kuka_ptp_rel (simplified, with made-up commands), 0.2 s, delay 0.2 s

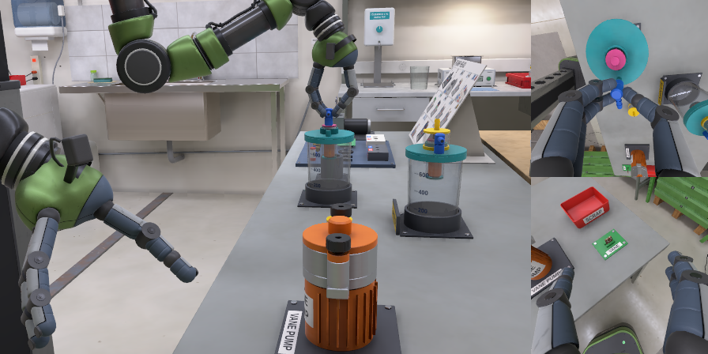R joints 20 -20 112 50 -58 56, 495 -294 129, 69 -24 -68, -33 -94 0, 126, tips 0 -75 146, 12 74 147, -12 74 147. L joints 32 4 115 16 -86 156, 463 424 204, -7 -1 -100, 100 6 -7, 7, tips 0 12 145, 12 -12 146, -12 -12 147. Torso joints 811. Base. Camera 810 -653 351, -41 88 -25, 91 41 -2

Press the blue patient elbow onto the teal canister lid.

L: PTP_REL {A1 -0.05, A2 -0.17, A3 -0.28, A4 -0.01, A5 0.44, A6 -0.08}
L: GRIP(0.0)
